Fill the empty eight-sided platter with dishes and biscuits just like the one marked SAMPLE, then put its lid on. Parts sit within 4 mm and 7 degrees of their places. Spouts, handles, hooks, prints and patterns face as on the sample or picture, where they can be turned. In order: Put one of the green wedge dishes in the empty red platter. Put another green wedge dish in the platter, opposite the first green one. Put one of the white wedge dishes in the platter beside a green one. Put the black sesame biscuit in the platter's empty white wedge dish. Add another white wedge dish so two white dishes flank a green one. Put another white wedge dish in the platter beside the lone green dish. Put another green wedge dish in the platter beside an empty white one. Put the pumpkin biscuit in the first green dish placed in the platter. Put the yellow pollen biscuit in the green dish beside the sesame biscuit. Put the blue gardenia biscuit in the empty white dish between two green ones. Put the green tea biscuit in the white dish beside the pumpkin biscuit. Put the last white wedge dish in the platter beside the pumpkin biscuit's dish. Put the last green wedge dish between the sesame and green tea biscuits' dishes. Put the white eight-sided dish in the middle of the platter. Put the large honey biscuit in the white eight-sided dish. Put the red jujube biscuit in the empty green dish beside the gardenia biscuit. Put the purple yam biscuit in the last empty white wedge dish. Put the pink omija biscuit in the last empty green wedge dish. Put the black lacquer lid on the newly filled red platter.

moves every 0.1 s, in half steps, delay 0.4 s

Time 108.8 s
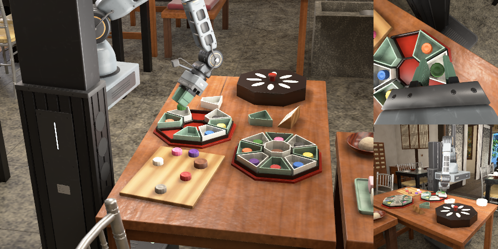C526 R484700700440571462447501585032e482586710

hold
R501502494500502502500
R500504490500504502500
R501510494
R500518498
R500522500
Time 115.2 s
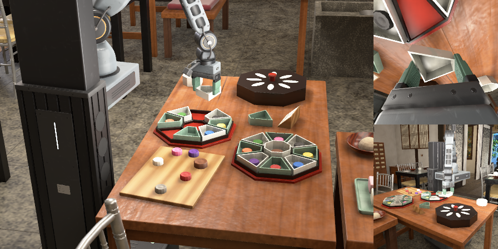C526 R509698722500600501419500559073e472574712

R455500420500588500500
R455500420500588502500
R456500422500588502500
R455500420498588500500
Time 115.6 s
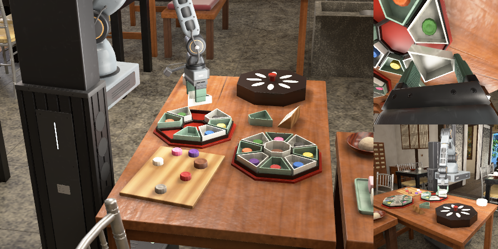C526 R499698705500600500472500596073e470569702

R458500421498584500500
R461502427500580500500
R465508436500570500500
R473518455498550500500
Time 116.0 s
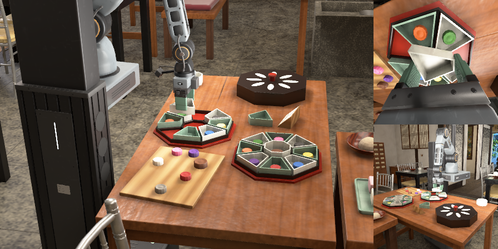C526 R489698687500600501538499593073e467566690

R486524474498528500500
R496518491500512500500
R499506496
hold
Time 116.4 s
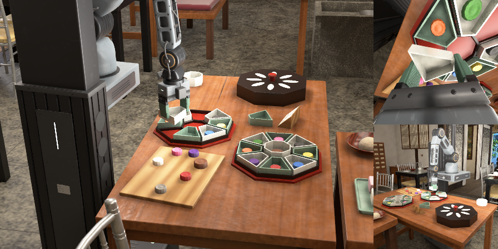C526 R481699672500600501581500558073e464566678

hold
hold
hold
hold
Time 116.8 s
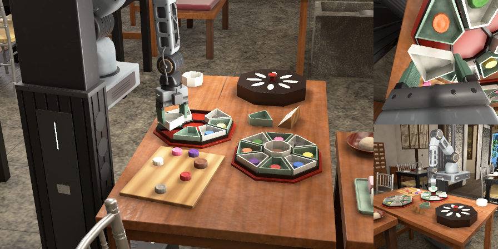C526 R480702670500600500586500551073e466568675

R502504502
R505508503500498500500
R504520501
R502530500
R500536500
R500534500500500500510
R500522500
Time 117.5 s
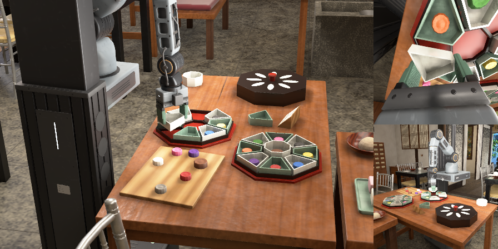C526 R481703670500600500586500552073e467569675

R500512500
hold
hold
hold
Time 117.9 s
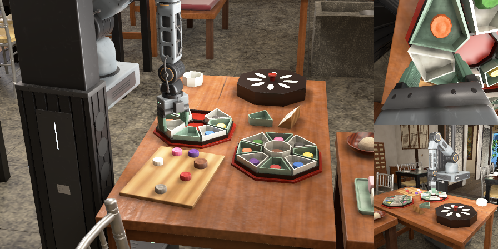C526 R481710670500600500585500552073e473576673

hold
hold
R498492500
R500478500
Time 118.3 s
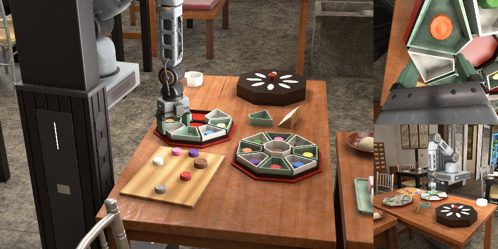C526 R481712670500600500585500552083e474577672

R507454503500502500500
R520438508500504500507
R547446518500506500500
R576466528500510500500
R602484536500516502500
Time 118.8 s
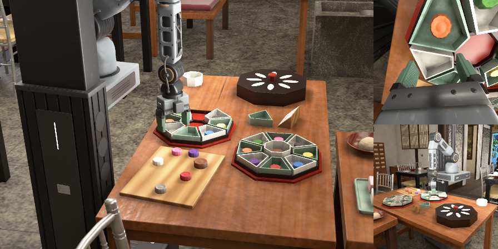C526 R481708670500600500586500552083e472575673

R616494542500518500500
R618500543500518500500
R621500545500518500500
R623500544500518500500
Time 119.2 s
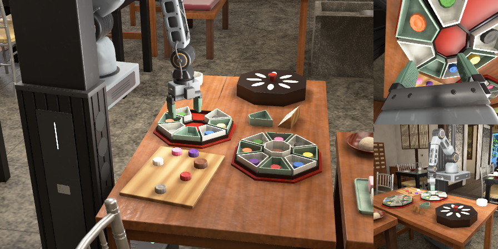C526 R493698675500600500589500546090e467567680

R623500544500518498500
R620500543500518498500
R618502541502516498500
R604510536502514498500
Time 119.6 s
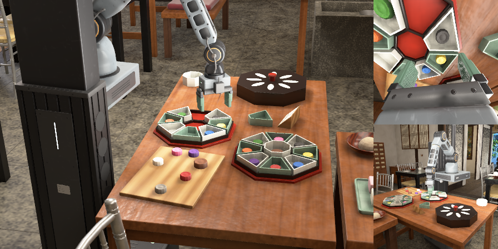C526 R519698685499600500594501533090e475574688

R587516530500512498500
R554522521500508498500
R525524509
R508516500502502500500
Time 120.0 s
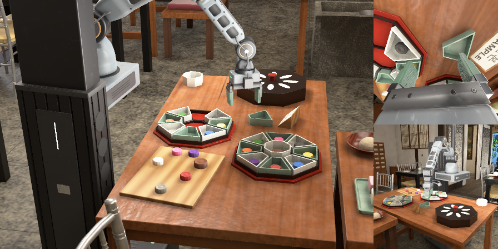C526 R545698694499600500598501521090e484586693

hold
hold
R500500500
hold
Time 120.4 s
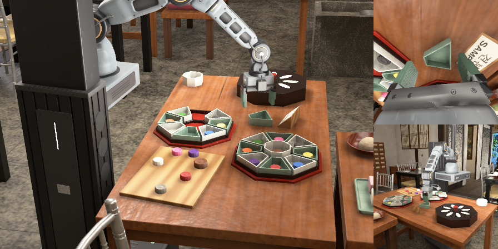C526 R555703698500600500599500516090e489598696

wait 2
R502502489498502500500
R504506481
R504514481500502498500
R503522485500502498500
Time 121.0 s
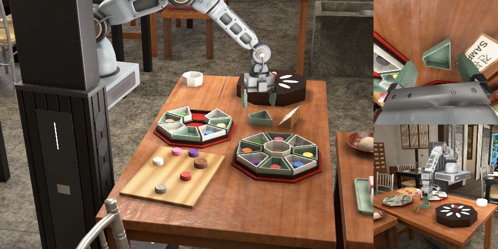C526 R555703698500600500599500516090e490599696

R501530494
R500534498
R500532500
R500528500500500500478
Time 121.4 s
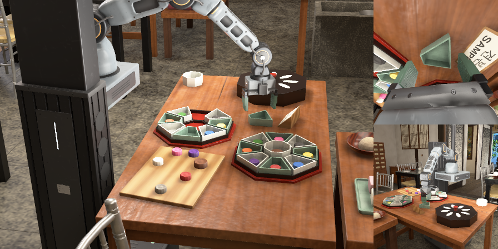C526 R556705695500600500599500514090e490600694

R500518500
R500510500
hold
hold
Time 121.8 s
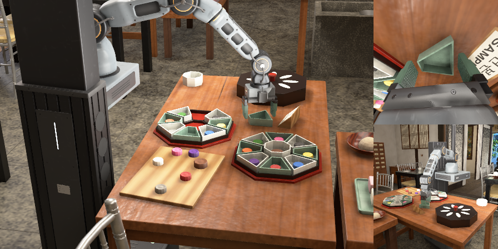C526 R556712694500600499599500514090e492606694

hold
hold
R500500500500500500493
R500500500500500500504
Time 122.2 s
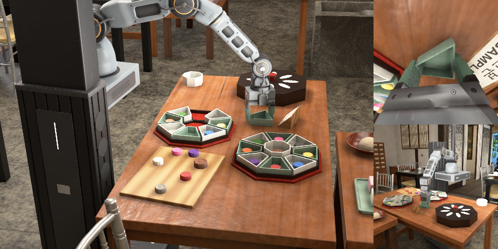C526 R556714694500600500599500514073e492608694

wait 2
R500490500
R500478500
R498452500
R494430501500496500500
R476426503500484500500
R450442507500468502500
R421466514500448502500
